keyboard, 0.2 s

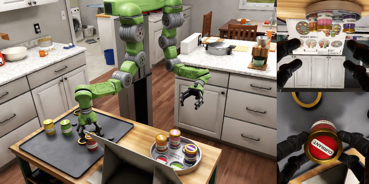R -294 786 1032, -1 100 -1, 91 1 41, 39, tips 19 -27 146, 18 28 146, -18 29 146, -18 -28 145. L 260 725 1216, -50 35 -79, 85 0 -53, 67, tips 18 42 146, 18 -41 146, -18 -42 147, -18 42 146. Base. Camera 883, -2 46 89, 100 5 0

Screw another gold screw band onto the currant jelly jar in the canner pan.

R> d1 f1 w1 e23 x15
